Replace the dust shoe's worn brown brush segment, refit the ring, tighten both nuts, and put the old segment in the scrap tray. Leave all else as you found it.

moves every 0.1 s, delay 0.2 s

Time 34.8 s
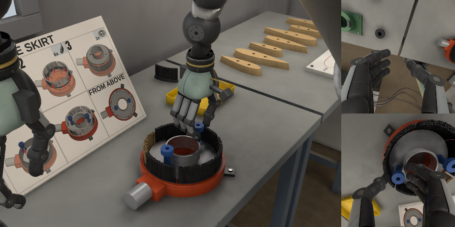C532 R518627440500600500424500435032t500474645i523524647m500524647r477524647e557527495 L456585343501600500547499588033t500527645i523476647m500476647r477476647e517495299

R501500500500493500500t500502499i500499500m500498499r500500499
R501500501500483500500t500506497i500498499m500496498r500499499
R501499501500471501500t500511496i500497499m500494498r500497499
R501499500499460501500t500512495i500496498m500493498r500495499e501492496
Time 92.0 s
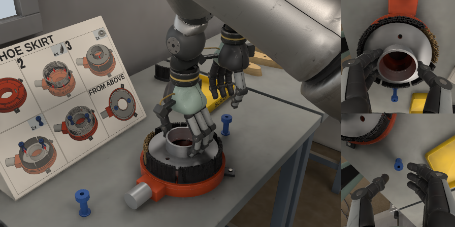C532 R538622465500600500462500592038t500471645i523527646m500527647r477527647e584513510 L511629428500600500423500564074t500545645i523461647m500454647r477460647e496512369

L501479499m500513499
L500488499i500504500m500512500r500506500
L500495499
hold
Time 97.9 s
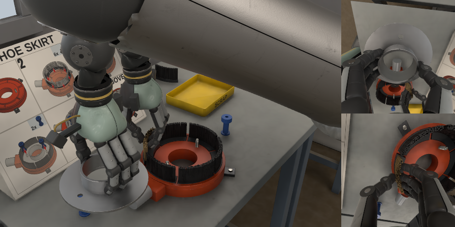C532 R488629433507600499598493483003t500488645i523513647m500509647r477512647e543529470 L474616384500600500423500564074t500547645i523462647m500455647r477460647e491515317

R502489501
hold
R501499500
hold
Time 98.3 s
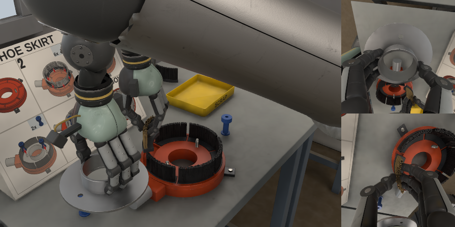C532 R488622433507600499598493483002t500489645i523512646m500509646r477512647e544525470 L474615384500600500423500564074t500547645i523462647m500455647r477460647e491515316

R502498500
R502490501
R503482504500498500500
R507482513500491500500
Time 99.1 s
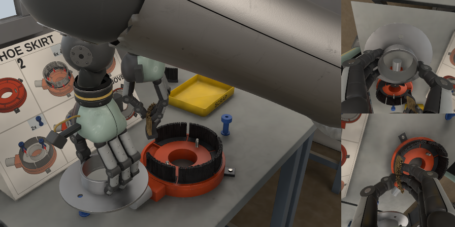C532 R490616439508600500600492497002t500489645i523512646m500509647r477512647e548519473 L474615384500600500423500564074t500547645i523462647m500455647r477460647e491515316

R521499550500465498500
R520500547500465498500e518492520
R518502545501467498500e516499522
R514513534501476498500e507512521
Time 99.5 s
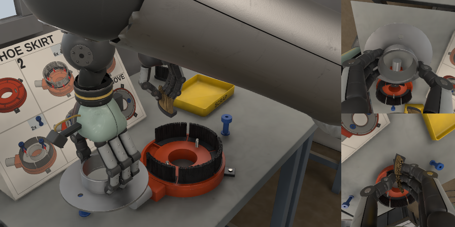C532 R498615459508600505589490545002t500489645i523512646m500509647r477512647e557511482 L474616384500600500423500564074t500547645i523462647m500455647r477460647e491515316

R510524523500484498500e500520518
R506534511500491499500e493528514
R502539503e489533510
R502535500e489529505
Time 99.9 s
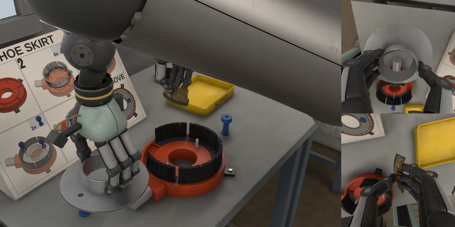C532 R504621475509599509566488574002t500489645i523512646m500509647r477512647e561515491 L474615384500600500423500564074t500547645i523462647m500455647r477460647e491515316

R502526500
R502517499
R502511499
R501506500
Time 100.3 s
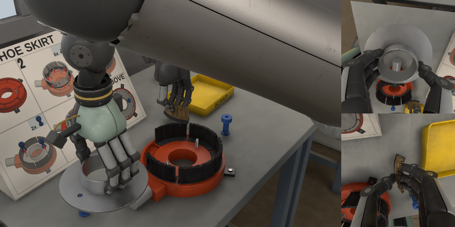C532 R504636476509599509564487576002t500489645i523512646m500509647r477512647e557526495 L474616384500600500423500564074t500547645i523462647m500455647r477460647e491515316

hold
hold
Rt500510496i500494498m500494498r500493498
Rt500504498i500498499m500498499r500498499
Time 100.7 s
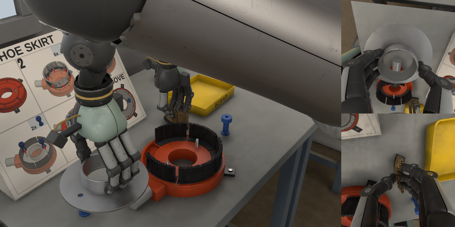C532 R504639475508599510564487576002t500489645i523512646m500509647r477512647e556528495 L474615384500600500423500564074t500547645i523462647m500455647r477460647e491515316

Rt500499500i500501500m500501500r500501500
hold
Rt500499500i500501500m500501500r500501500
Rt500499500i500501500m500501500r500501500
Rt500497500i500503500m500503500r500503500
Rt500492500i500507500m500508500r500506500
Rt500492500m500508500
Rt500494500i500504500
Ri500501500
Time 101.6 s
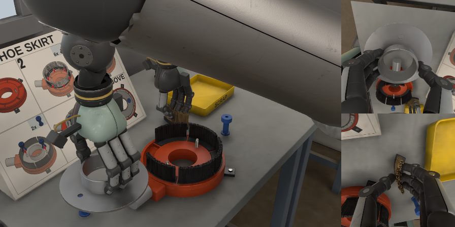C532 R504639476508599509564487576011t500485645i523517647m500513647r477516647e556528495 L474615384500600500423500564074t500547645i523462647m500455647r477460647e491515316

Rt500499500i500499500
R502497500
R502490500
R501481500
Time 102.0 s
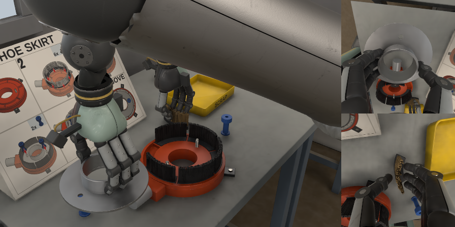C532 R504639476508599509564487576022t500479645i523520647m500519647r477519647e556528495 L474615384500600500423500564074t500547645i523462647m500455647r477460647e491515316

R502471500
R501464502
R500468510500499500500
R499478519500498500500
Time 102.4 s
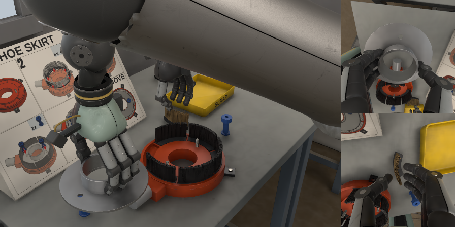C532 R505630476508599509564488576022t500479645i523520647m500519647r477519647e559524495 L474615384500600500423500564074t500547645i523462647m500455647r477460647e491515316

R498489533499496500500
R496496544499494501500
R495499550499494501500
R495499552499494501500e505511512
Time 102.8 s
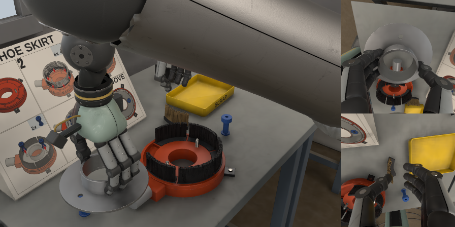C532 R503622486508599509560488579022t500479645i523520647m500519647r477519647e563518496 L474615384500600500423500564074t500547645i523462647m500455647r477460647e491515316

R496499551499494501500e503514512
R496500550499494501500e500517510
R495500551499493501500e497516506
R495500550499493501500
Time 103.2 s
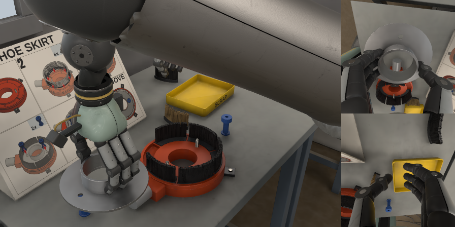C532 R501622509506600508553490584022t500479645i523520647m500519647r477519647e566521502 L474615384500600500423500564074t500547645i523462647m500455647r477460647e491515316

R495499550500494501500
R495499547500494501500
R496500538500495501500e485521494
R498503530500496501500e487522495
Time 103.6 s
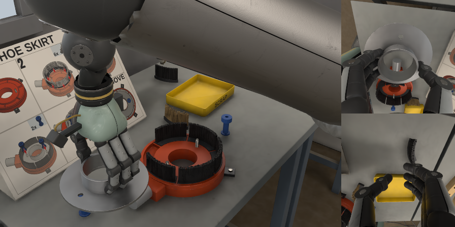C532 R498622531504600507544492589022t500479645i523520647m500519647r477519647e565527503 L474615384500600500423500564074t500547645i523462647m500455647r477460647e491515316

R500509516
R501511506
R502508501
hold
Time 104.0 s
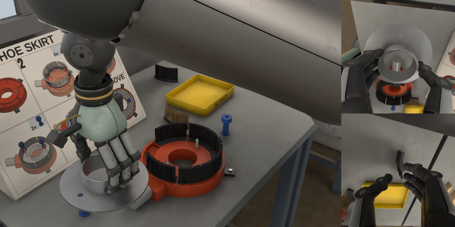C532 R497625542504600506540493591022t500479645i523520647m500519647r477519647e561534502 L474615384500600500423500564074t500547645i523462647m500455647r477460647e491515316

hold
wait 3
R502499498
R502499497
hold
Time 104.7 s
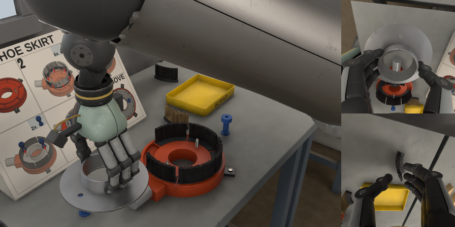C532 R497626542503600507540492591022t500479645i523520647m500519647r477519647e560535502 L474615384500600500423500564074t500547645i523462647m500455647r477460647e491515316

R502499499
hold
R502500500
R503505501
R505512502
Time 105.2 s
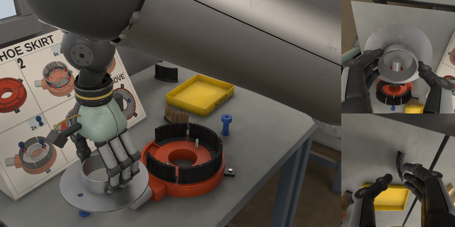C532 R497626541503600507540492591022t500479645i523520647m500519647r477519647e561535502 L474615384500600500423500564074t500547645i523462647m500455647r477460647e491515316

R505516502
R504518502
R503516501
R503513499
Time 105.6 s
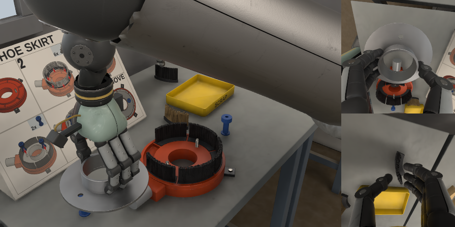C532 R498633543504600507540492591022t500479645i523520647m500519647r477519647e561539503 L474615384500600500423500564074t500547645i523462647m500455647r477460647e491515316

R502511498
R502509499
hold
hold
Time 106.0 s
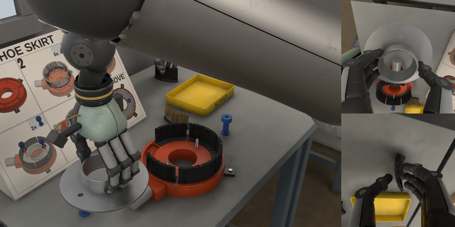C532 R498638543504600507540492591022t500479645i523520647m500519647r477519647e560541504 L474615384500600500423500564074t500547645i523462647m500455647r477460647e491515316

R501499499
hold
Rt500502500i500498500m500498500r500497500
Rt500505500i500495500m500494500r500494500
Ri500495500
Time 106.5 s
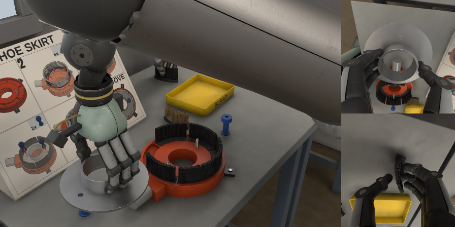C532 R498639543503600507540492591022t500479645i523520647m500519647r477519647e560542504 L474615384500600500423500564074t500547645i523462647m500455647r477460647e491515316

Rt500505500i500495500m500494500r500494500
Rt500505500i500495500m500494500r500494500
Rt500505500i500495500m500494500r500494500
Rt500505500i500495500m500494500r500494500
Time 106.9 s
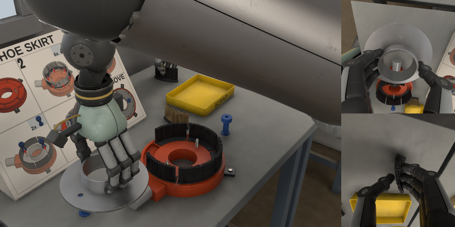C532 R498639543503600507540492591011t500484645i523514647m500513647r477513647e560542504 L474615384500600500423500564074t500547645i523462647m500455647r477460647e491515316

Rt500500499i500499500m500494500r500498500
Rt500505498i500497499m500498499r500496498
Rt500510496i500495498m500497498r500494497
Rt500515494i500493497m500496497r500493497
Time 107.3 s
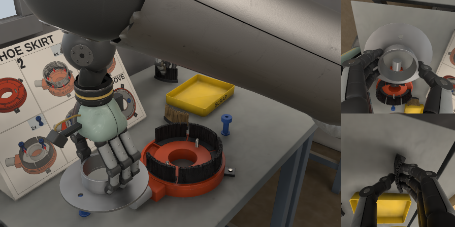C532 R498638543503600507540492591004t500485645i523512647m500507648r477510648e560542504 L474615384500600500423500564074t500547645i523462647m500455647r477460647e491515316

Rt500514494
Ri500492497m500494497r500492497
hold
hold
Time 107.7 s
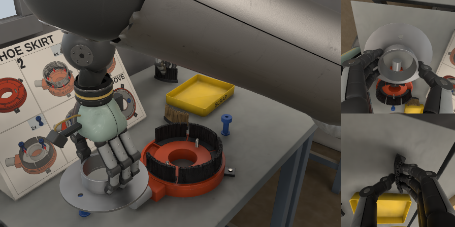C532 R498639543503600507540492591003t500487645i523511647m500507646r477509647e560542504 L474615384500600500423500564074t500547645i523462647m500455647r477460647e491515316

R502495500t500520490i500488495m500491496r500488495
R502491500t500529483i500483492m500486493r500483492
R502487499m500485493
R502486499i500483492r500482491
R502486499
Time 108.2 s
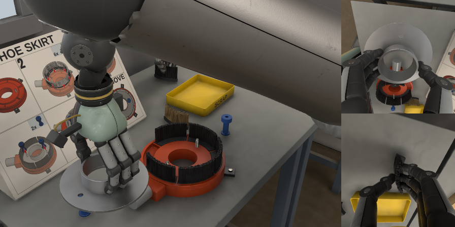C532 R498637543503600507540492591001t500488644i523511647m500507646r477509647e560541504 L474615384500600500423500564074t500547645i523462647m500455647r477460647e491515316

R502489499
R502493499
hold
hold
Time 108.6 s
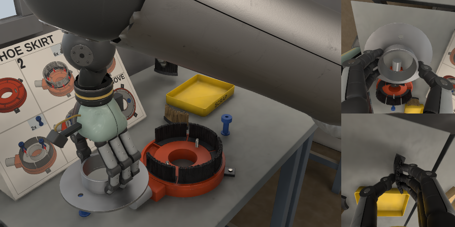C532 R498631543503600507540492591001t500488644i523511647m500507646r477509647e561538504 L474615384500600500423500564074t500547645i523462647m500455647r477460647e491515316

hold
R502490500
R502479499500501501500
R502469495500502501500
R502464489500504501500
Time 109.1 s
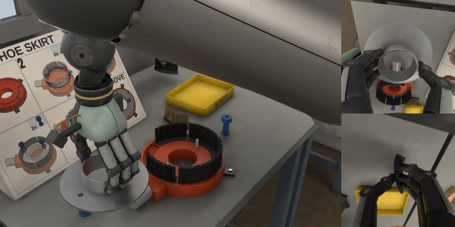C532 R498630543503600507540492591001t500488644i523511647m500507646r477509647e561537503 L474615384500600500423500564074t500547645i523462647m500455647r477460647e491515316

R500470475500508501500
R500482462500512502500
R499492453500515502500
R499497450500517503500
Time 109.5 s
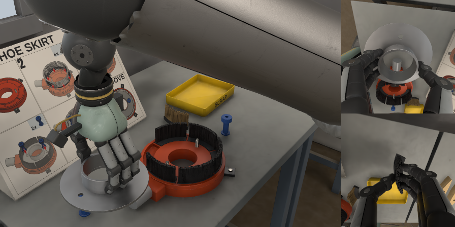C532 R498617538502600507546493588001t500488644i523511647m500507646r477509647e565528504 L474615384500600500423500564074t500547645i523462647m500455647r477460647e491515316

R498499448499518503500
R498499447498518503500
R498499447498518503500e496499496
R499499447499518503500e494495492
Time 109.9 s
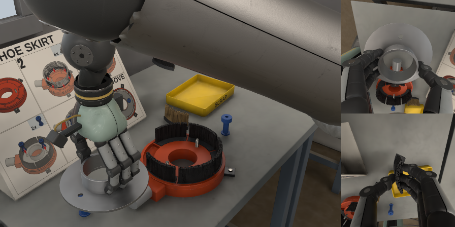C532 R496615516499600507567496574001t500488644i523511647m500507646r477509647e569525506 L474615384500600500423500564074t500547645i523462647m500455647r477460647e491515316

R498499447499518503500e491497491
R498499447498518503500e489497489
R498500448498517503500e488495486
R498499448498518503500e486498485
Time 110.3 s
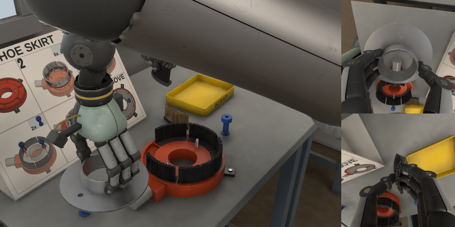C532 R495615493496600505584501554001t500488644i523511647m500507646r477509647e568523504 L474615384500600500423500564074t500547645i523462647m500455647r477460647e491515316

R499499447498518503500e484503485
R499499448497518503500e483503483
R498499448497518503500e483496478
R498499448497518503500e482496475
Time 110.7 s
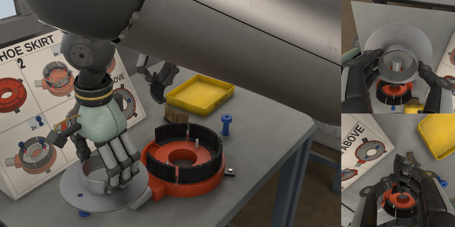C532 R493615470492600504595506530001t500488644i523511647m500507646r477509647e562522498 L474615384500600500423500564074t500547645i523462647m500455647r477460647e491515316

R498499448497518503500
R499500451497517502500
R499501459498514502500
R500504468498511502500
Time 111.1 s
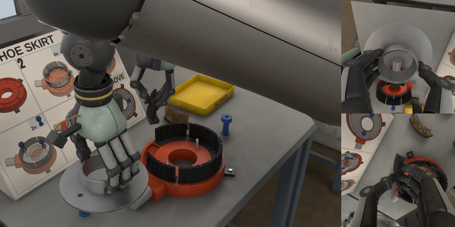C532 R491615447489599503599511503001t500488644i523511647m500507646r477509647e555521489 L474616384500600500423500564074t500547645i523462647m500455647r477460647e491515316

R501513483498506501500
R502521494
R502525499i500482491m500486494
R502522500500500501500
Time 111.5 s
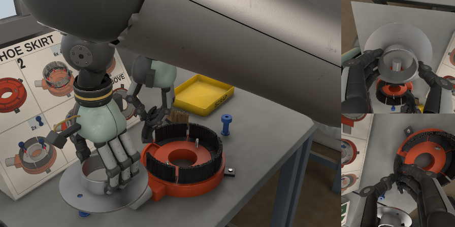C532 R490618433487599502598513486001t500488644i523511647m500507646r477509647e549525482 L474615384500600500423500564074t500547645i523462647m500455647r477460647e491515317

R502516501
R502510500
hold
hold
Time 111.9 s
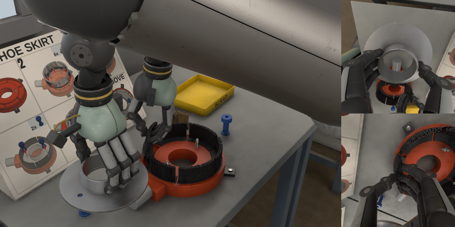C532 R490628433487599502598513486001t500488644i523511646m500507646r477509647e547530482 L474616384500600500423500564074t500547645i523462647m500455647r477460647e491515317

hold
hold
R501499501
hold
hold
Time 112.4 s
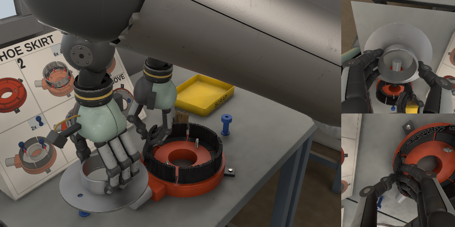C532 R490629433487599502598513486001t500488644i523511646m500507646r477509647e547531482 L474615384500600500423500564074t500547645i523462647m500455647r477460647e491515316

R502499501
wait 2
R501501500499501499500
R501504500
R502505500499500499500
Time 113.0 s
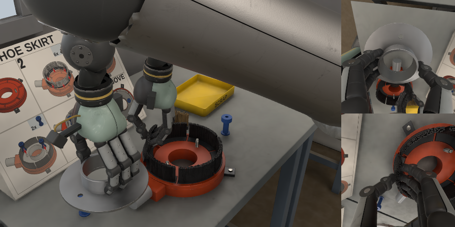C532 R490629433487599502598513486001t500488644i523511646m500507646r477509647e547531482 L474615384500600500423500564074t500547645i523462647m500455647r477460647e491515316

R502504500
R504503500
R505501500500500499500
R501502501499500494500
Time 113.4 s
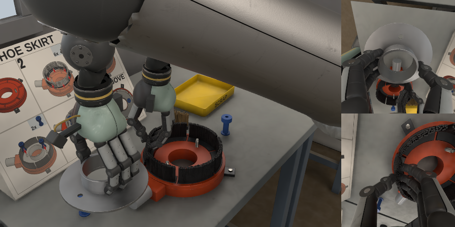C532 R490631433488599501598512485001t500488644i523511646m500507646r477509647e547533482 L474616384500600500423500564074t500547645i523462647m500455647r477460647e491515316

R496503501498500488500
R495505501498500486500
R496505501498500488500
R498503500499500492500
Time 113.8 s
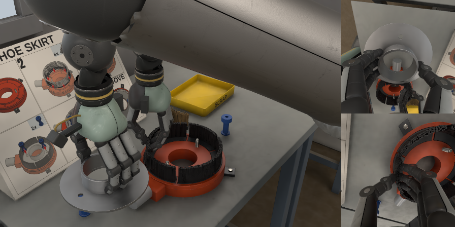C532 R490632433500600499599500485001t500488644i523511646m500507646r477509647e545534479 L474615384500600500423500564074t500547645i523462647m500455647r477460647e491515316

R500502500499500496500
hold
R502501500500500500500
hold
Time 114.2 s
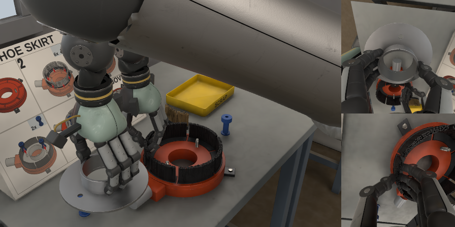C532 R489634433511599497598489485001t500488644i523511646m500507646r477509647e541537472 L474615384500600500423500564074t500547645i523462647m500455647r477460647e491515317

hold
Rt500522489i500486494m500490496r500486493
Rt500508497i500495498m500497499r500495498
Rt500499500i500501500m500501500r500501500
hold
Rt500499500
Ri500501500m500501500r500501500
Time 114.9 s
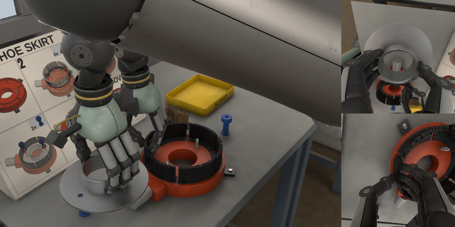C532 R489634433511599497598489485004t500487645i523512647m500508647r477511647e541537471 L474615384500600500423500564074t500547645i523462647m500455647r477460647e491515317

Rt500498500i500503500m500503500r500503500
Rt500493500i500507500m500510500r500509500
Rt500490500i500507500m500510500r500509499
Rt500493500i500505500r500506499
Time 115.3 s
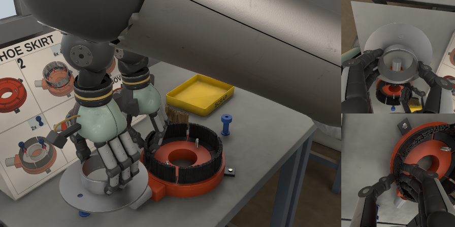C532 R489634433511599497598489485007t500485645i523514647m500510647r477513647e541537471 L474616384500600500423500564074t500547645i523462647m500455647r477460647e491515316

Rt500497500i500502500
Rt500501500
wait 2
R501490501t500496500i500504500m500505500r500504500e501487494
R501480501t500495500i500505500m500506500r500505500e503478493
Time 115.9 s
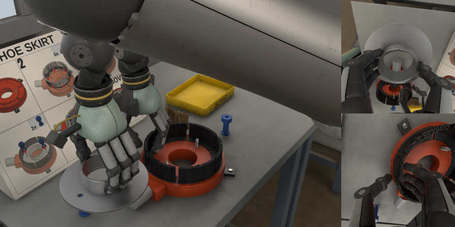C532 R489634433511599497598489485023t500478645i523520647m500519647r477520646e541537471 L474615384500600500423500564074t500547645i523462647m500455647r477460647e491515316

R503469500t500495500i500505500e505476495
R505465502500498500500 L503498501
R512471507499490501500 L508498508
R520483513498481502500 L515498517
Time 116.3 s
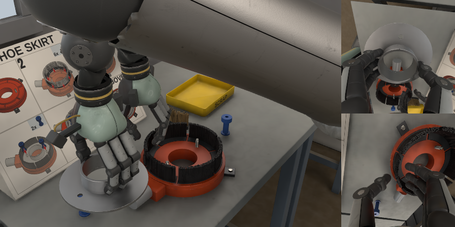C532 R489626433511599497598489485031t500475645i523524647m500524647r477524646e543529470 L474615384500600500423500564074t500547645i523462647m500455647r477460647e491515317

R531493521497470502500 L524498528
R539498526497461503500 L530498536
R544500528497456503500 L534498541e497495540
R546501529497454503500e531489537 L536498542500500499500e499494544
